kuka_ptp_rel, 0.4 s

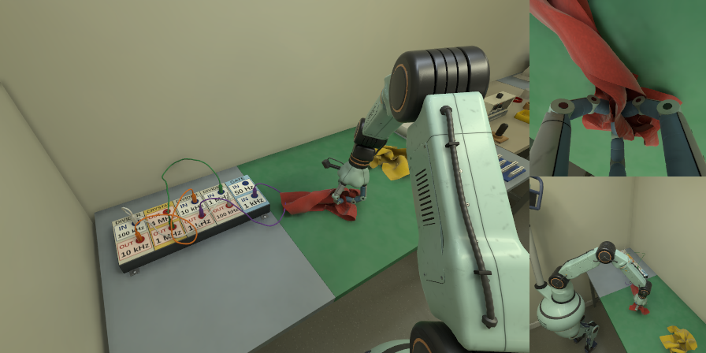R joints 59 45 91 18 47 36, 272 -445 28, 4 14 -99, -31 -94 -14, 8, tips 0 -16 133, 9 5 130, -8 4 128. Torso joints 273. Base. Camera 136 206 671, 43 -62 -66, -81 -58 1

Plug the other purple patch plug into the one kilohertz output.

PTP_REL {A1 0.31, A2 -0.04, A3 -0.19, A4 -0.09, A5 0.29, A6 -0.19}
GRIP(0.0)
SET_thumb({thumb_x 0.0, thumb_y 2.0, thumb_z -0.4})
SET_index({index_x -2.5, index_y -1.5, index_z -1.4})
SET_middle({middle_x 1.8, middle_y -1.6, middle_z -1.2})
